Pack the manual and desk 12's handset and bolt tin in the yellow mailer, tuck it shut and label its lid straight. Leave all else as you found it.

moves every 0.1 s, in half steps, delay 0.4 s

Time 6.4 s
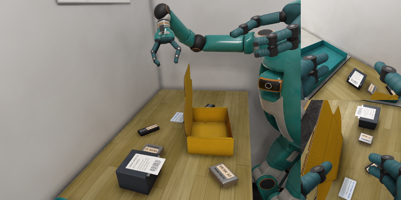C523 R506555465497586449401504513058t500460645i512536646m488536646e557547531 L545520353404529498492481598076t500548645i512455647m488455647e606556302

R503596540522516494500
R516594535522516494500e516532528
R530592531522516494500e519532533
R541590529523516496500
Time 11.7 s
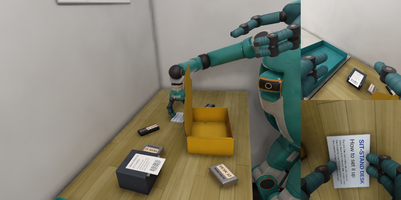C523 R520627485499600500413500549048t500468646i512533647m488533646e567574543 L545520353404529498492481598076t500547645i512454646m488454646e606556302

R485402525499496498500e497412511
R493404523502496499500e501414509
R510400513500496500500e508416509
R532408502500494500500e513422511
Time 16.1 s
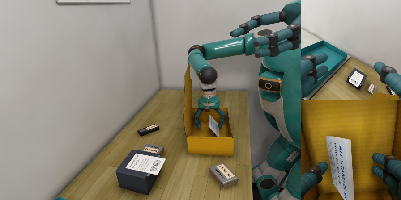C523 R548622445501600500404501528073t500452645i512543646m488543646e553554520 L545519353404529498492481598076t500547645i512454646m488454646e606556302

R520408546499462505500
R523410551499462505500
R522412557501460506500
R509414562501460506500
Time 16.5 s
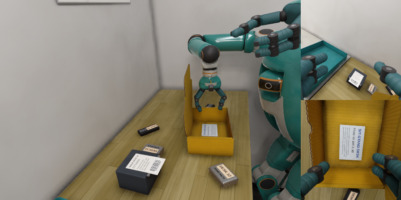C523 R551600451497600498400497509069t500456645i512543646m488543646e557541528 L545519353404529498493481598076t500547645i512454646m488454646e606556302

R491420563501462506500
R466430564501462506500
R443442561502462508500
R422462553502462508500e523496526
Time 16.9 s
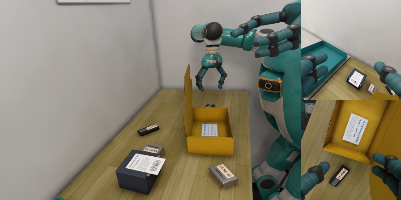C523 R555580463493600496403492479069t500456645i512543646m488543646e565531541 L545519353404529498493481598076t500547645i512454646m488454646e606556302

R408476545502460508500
R402490539503460510500
R399500534503460510500
R396508529503460510500
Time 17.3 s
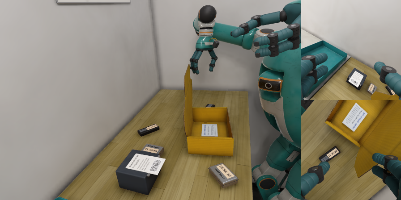C523 R546565476489599494413487453069t500456645i512543646m488543646e572529550 L545519353404529498493481598076t500547645i512454646m488454646e606556302

R395512523504462511500
R396518520504462511500
R395524516505462513500e475512470
R397530510505462513500
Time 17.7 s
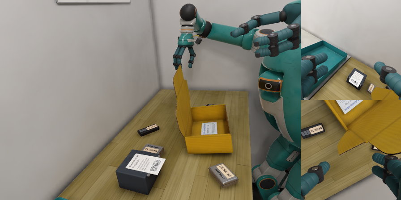C523 R525564485485599492432484429069t500456645i512543647m488543646e570533549 L545519353404529498492481598076t500547645i512454646m488454646e606556302

R400536504505460513500
R408550494505462513500
R415562483507462512500
R432574468508462514500
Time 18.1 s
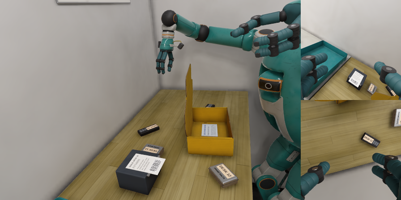C523 R502568490480598490456482412069t500456645i512543647m488543646e564536542 L545519353404529498492481598076t500547645i512454646m488454646e606556302

R454582453508462514500
R477588442508462514500
R495588438507462512500e494542485
R504588437507462512500e496540489
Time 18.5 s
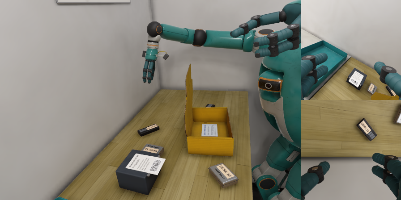C523 R483580488477596488484484403069t500456645i512543647m488543646e558543532 L545520353404529498492481598076t500547645i512454646m488454646e606556302

R507590438508464514500e496544486
R507590442508464514500e496546481
R506588448507466512500
R503574461507476508500
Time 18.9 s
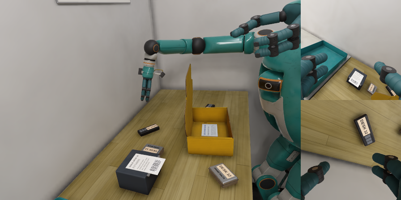C523 R478599476472595486514490402069t500456645i512543647m488543646e555552527 L545519353404529498492481598076t500547645i512454646m488454646e606556302

R498552478503488505500
R498524492501494502500
R499508498500498500500
R500500500
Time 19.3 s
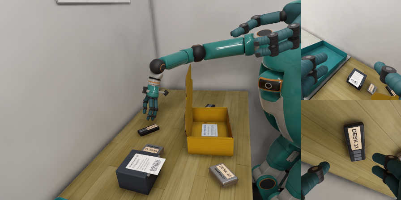C523 R480618464467593484539498408069t500456645i512543647m488543646e555562522 L545519353404529498492481598076t500547645i512454646m488454646e606556302

hold
Rm500499500
R500504500t500506500i500495500m500495500
R500510500t500503500i500497500m500497500
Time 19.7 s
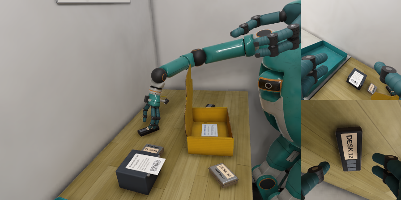C523 R479623462467593484543500410069t500456645i512543647m488543646e555563521 L545519353404529498492481598076t500547645i512454646m488454646e606556302

R500512500t500508500i500493500m500494500
R500510500500498500500t500499500i500500501m500501500
R500510500i500501500m500501500
R502512499
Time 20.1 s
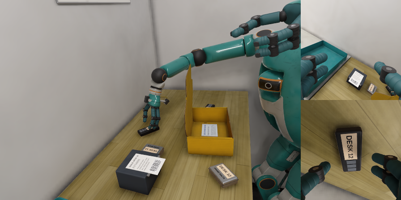C523 R479624462467593484543499410063t500460646i512540647m488540646e555564521 L545519353404529498492481598076t500547645i512454646m488454646e606556302

R500512500501500502500
R500512500
R502512499
R500512500
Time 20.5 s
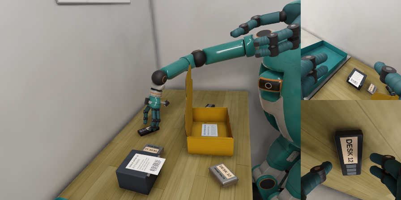C523 R480626462467593483544499410063t500459646i512539647m488539646e555565521 L545519353404529498492481598076t500547645i512454646m488454646e606556302

R499512498
R499512498
R500510500
R500500500
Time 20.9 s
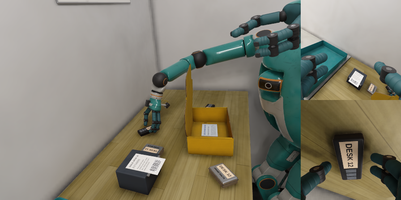C523 R480629462466593484544500410063t500459645i512540647m488540646e555567521 L545519353404529498492481598076t500547645i512454646m488454646e606556302

hold
hold
hold
hold
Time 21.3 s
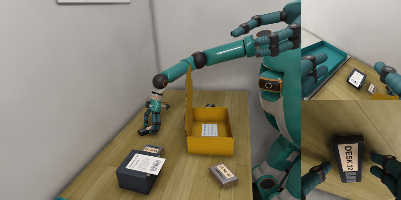C523 R480630462466593483544500410063t500459645i512540646m488540646e555567520 L545519353404529498492481598076t500547645i512454646m488454646e606556302

hold
R498500501500498500500t500505500i500495500m500495500
Rt500512500i500488500m500488500
R500500500500498500500t500512500i500488500m500488500
Rt500512500i500488500m500488500
Rt500512500i500488500m500488500
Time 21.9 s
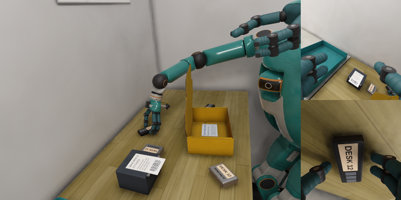C523 R479630462467593483545500410062t500460646i512539646m488539646e555567520 L545519353404529498492481598076t500547645i512454646m488454646e606556302

Rt500501500i500495500m500499500
Rt500509497i500495498m500495498
Rt500517494i500489496m500488496
Rt500524491i500484495m500483495
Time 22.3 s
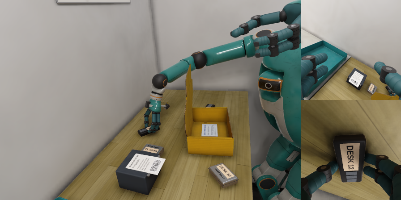C523 R479630462467593483545500411038t500472647i512527647m488527647e555567520 L545519353404529498492481598076t500547645i512454646m488454646e606556302

Rt500522492
Rt500522492i500482495m500482495
R500500500
hold
hold
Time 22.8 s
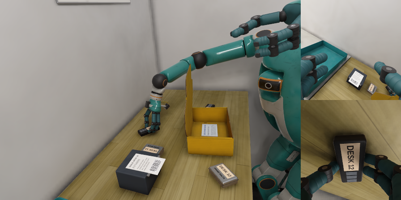C523 R479630462467593483545500411037t500473645i512527646m488527647e555567520 L545519353404529498492481598076t500547645i512454646m488454646e606556302

R504478502
R508452502
R515422505500502500500
R524408509500506500500
R529398510500508500500
R532398511502508499500
